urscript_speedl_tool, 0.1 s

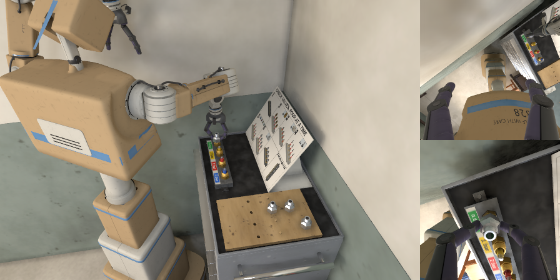R -17 871 1103, 0 100 0, 98 0 -22, 29, tips 0 -23 145, 0 23 146. L -365 406 1099, 0 100 0, 91 0 -42, 126, tips 0 75 146, 0 -74 147. Base. Camera 941, -4 63 78, 100 6 0

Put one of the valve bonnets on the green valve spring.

speedl(in_tool([0.003, 0.006, 0.000, -0.01, 0.00, 2.03]), a=5) # right
rq_move(226) # right
set_thumb([0.000, 0.000, 0.000]) # right
set_index([0.000, 0.000, 0.000]) # right
speedl(in_tool([0.000, 0.000, 0.000, 0.00, 0.00, 0.00]), a=5) # left
rq_move(0) # left
set_thumb([0.000, 0.000, 0.000]) # left
set_index([0.000, 0.000, 0.000]) # left
set_base([0.000, 0.000, 0.00])
